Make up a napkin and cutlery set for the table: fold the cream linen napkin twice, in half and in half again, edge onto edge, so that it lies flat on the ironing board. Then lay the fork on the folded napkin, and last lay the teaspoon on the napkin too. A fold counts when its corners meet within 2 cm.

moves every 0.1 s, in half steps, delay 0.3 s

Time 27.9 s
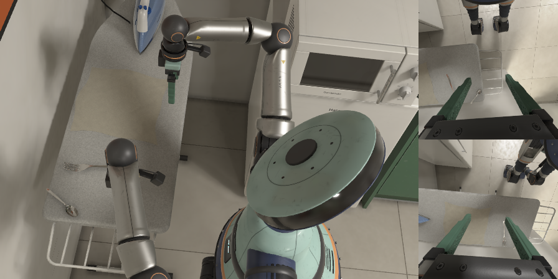C555 R493793503500600501493501400080e560750516 L469800412500600500493500400080e489756345

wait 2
R500502506498502501500
R502506514497506503500
R503508521495508504500
R505512527493510504500e518520511
R505520533491514505500e522526513
R503526537490516506500e521536519
R503532540487516506500e521546521
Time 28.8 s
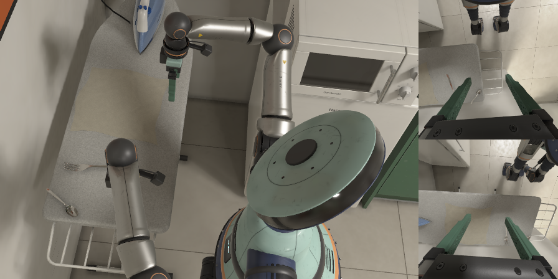C555 R493794506498600498488498401080e562753517 L469800412500600500493500400080e489756345

R501542538484518506500e518552521
R497552534484516506500e513560521
R492558528483514504500
R485564516483512504500e497568518
R475572505481510503500e487574516
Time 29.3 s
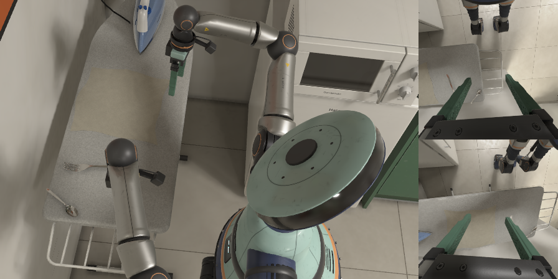C555 R494803516491599486473484405080e567764522 L469800412500600500493500400080e489756345

R467576492483506502500e475576514
R456574480484502500500
R449570465487498500500e450568503
R443566452489494499500e441562498
R435558440494490500500e433546492
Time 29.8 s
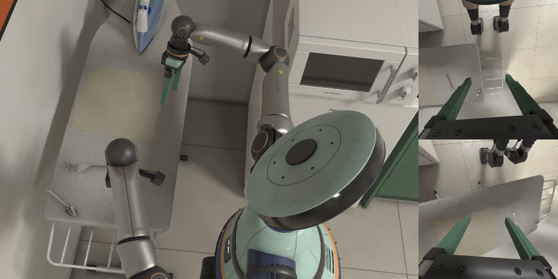C555 R488822518486594470466467412080e565783527 L469800412500600500493500400080e489756345

R428546432498486501500e426532487
R429536427503484500500e421522481
R433526426507482502500e419512477
R433518426511480504500e421502473
R437508430517480504500e424488470
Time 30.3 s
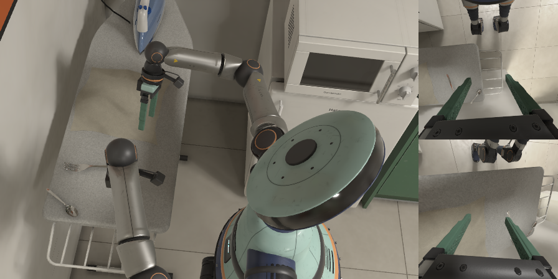C555 R470838503490592463474461412080e548798526 L469800412500600500493500400080e489756345

R444500438520482504500e430482468
R447494445519484507500e439476468
R453490451521484509500e443472467
R458484460522486507500e453464470
R463482469522490507500e460466471
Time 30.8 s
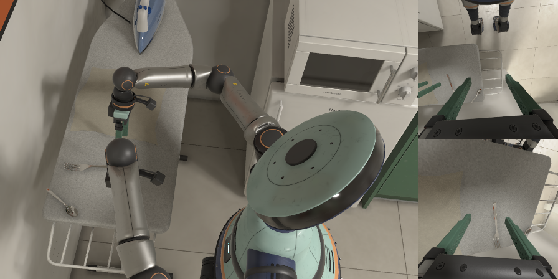C555 R453841485493596474491474404080e527798518 L469799412500600500493500400080e489755345

R466482476519492507500e468470472
R473484481517492507500e475472477
R478486487514494507500e483476483
R487488490510496505500e485482486
R490490495505496503500e493488492
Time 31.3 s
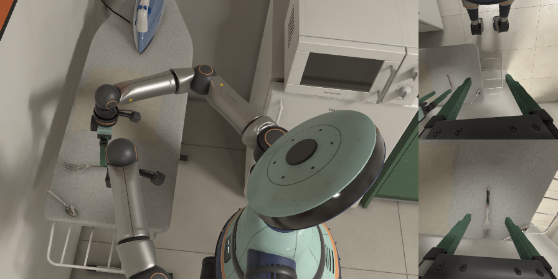C555 R443837476490599491502491400080e514789510 L469799412500600500493500400080e489755345

hold
hold
hold
R500500500500500500460
R500516500500500503460
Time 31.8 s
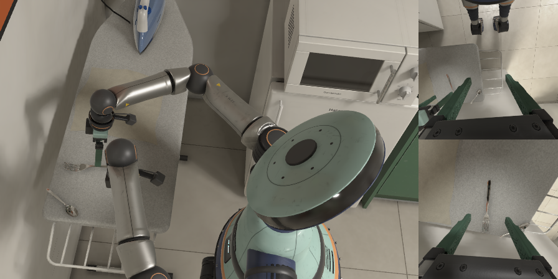C555 R439834474486599499507500400080e510785507 L469800412500600500493500400080e489756345

R498540501501500507460
R497556503501500510464
R497564503499500511500
R497560503498500510500
R498554501498500507500
R498540501
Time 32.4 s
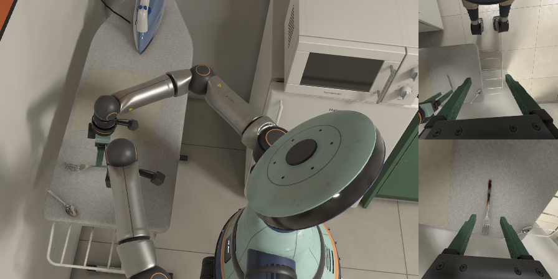C555 R439842474482598499507501400051e512788509 L469800412500600500493500400080e489756345

R500530500500500503500
R500518500
R500508500
R500504500
R500504500
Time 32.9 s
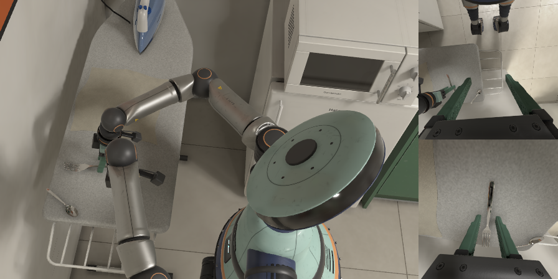C555 R438855475476597499507500400033e515794511 L469800412500600500493500400080e489756345

R500504500
R500504500
hold
R500504500500500500467
hold
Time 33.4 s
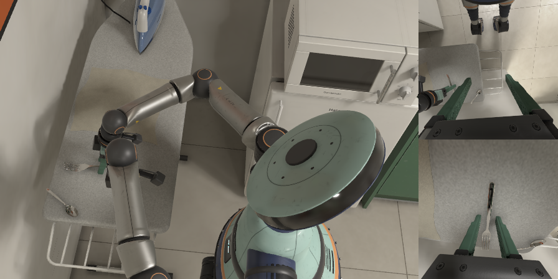C555 R438856475476597499507500400033e515794511 L469800412500600500493500400080e489756345

hold
hold
hold
hold
hold
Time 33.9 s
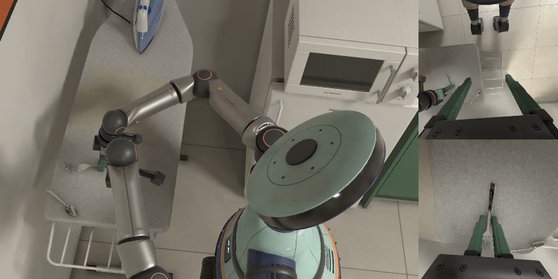C555 R438857475476597499507501400011e515795511 L469800412500600500493500400080e489756345

R500504500
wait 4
R501476502
R505450509500502500500
R517432541499512498500
R533432572499524496500
R539452585499534496500
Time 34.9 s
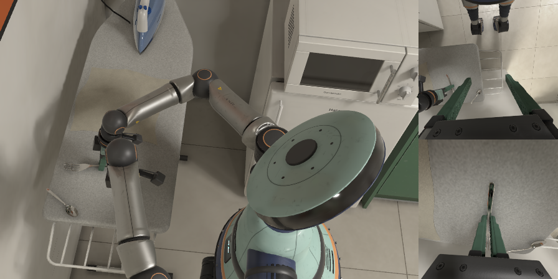C555 R439855475476597499507500400007e515794511 L469800412500600500493500400080e489756345

R542476588499544496500
R547490597499550496500
R550494607499550496500
R553496610500548497500
R553496610502548496500
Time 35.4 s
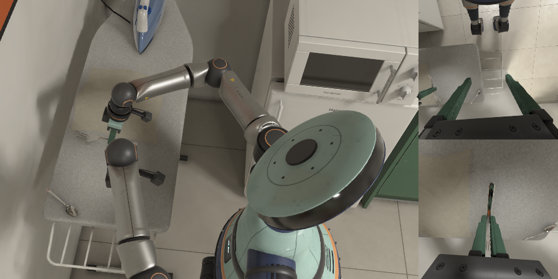C555 R446842490478598502487499401007e525789518 L469800412500600500493500400080e489756345

R553498610499546496500
R553500610499546496500
R551502609502546499500
R553504610504544502500
R553506613504542502500
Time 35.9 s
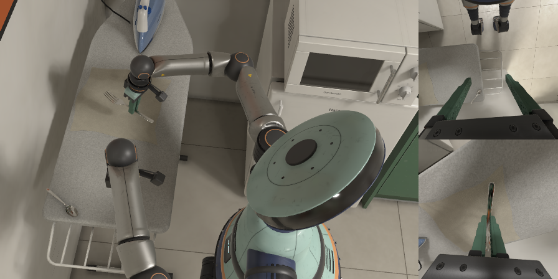C555 R462840522485598511440500420007e541789525 L469800412500600500493500400080e489756345

R551508612504542502500
R550510610504540502500
R551510609504540502500
R551508609504540502500
R549508603507538502500
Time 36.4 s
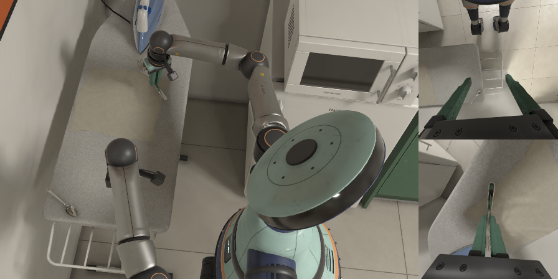C555 R476841549490598517414500448007e552790527 L469799412500600500493500400080e489756345

R537512579506530500500
R524516553503522500500
R513530531
R509544519
R504544507501500502500
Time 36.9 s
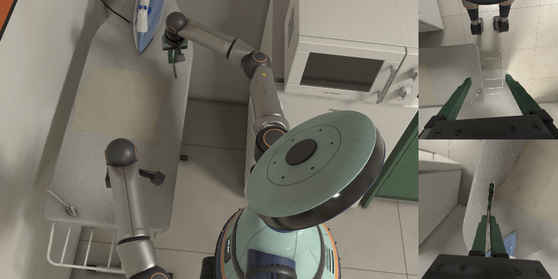C555 R491845579497597523401500485007e553790527 L469800412500600500493500400080e489756345

R501536502
R500526500
R499518498500500500513
R499510498
hold
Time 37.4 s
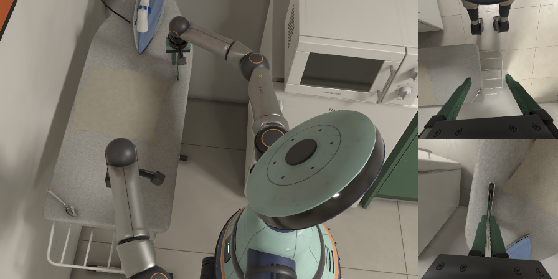C555 R493854584497597524401500489007e552792527 L469800412500600500493500400080e489756345

hold
R503496500
R502472499
R497448490500500500507
R486444465497504500500
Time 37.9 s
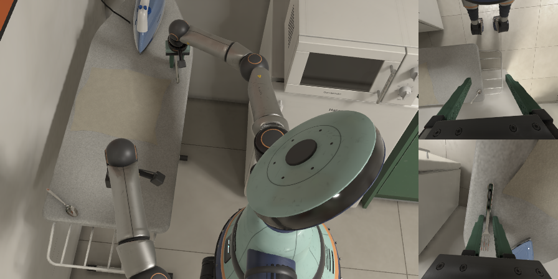C555 R493857584497597524401500489020e552793527 L469800412500600500493500400080e489756345

R472450440494506500516e497484500 Le500500500
R460464413492508499500
R451476394489510502516
R449486388487512500500
R446488385487512500513
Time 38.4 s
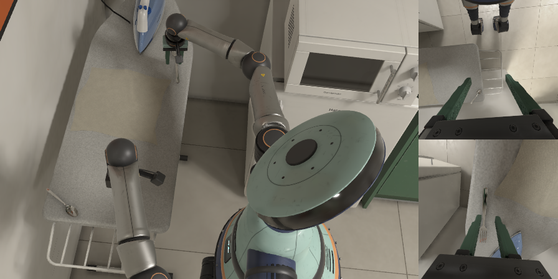C555 R490846577498597522400500492036e553790527 L469800412500600500493500400080e489756345

R446494385489512499500
R447498387489512499509
R447504387486512499500
R449508388486512499510
R451510394487512500500
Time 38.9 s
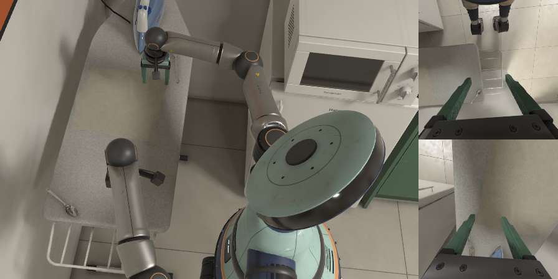C555 R475841547499599513400499503061e546789526 L469800412500600500493500400080e489756345

R456512403489510499500e454500484
R469518427492508499500e463500484
R478524450e478506490
R486534472497502500500e486510493
R494538487
